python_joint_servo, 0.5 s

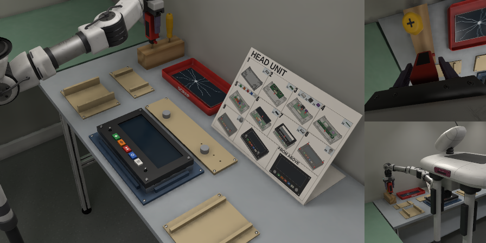R joints 9 101 -89 53 -82 97 -137, 876 198 1018, 0 0 -100, 2 -100 0, 66. Torso joints 643. Base. Camera 99 -1079 1804, 45 61 -65, 81 -58 1
arm.servo_j([0.165, 1.755, -1.549, 0.918, -1.432, 1.701, -2.395])
arm.gripper.move(0.066)
torso.move(0.643)
base.move(0.000, 0.000, 0.000)

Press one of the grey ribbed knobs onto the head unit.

arm.servo_j([0.124, 1.855, -1.514, 0.804, -1.396, 1.807, -2.432])
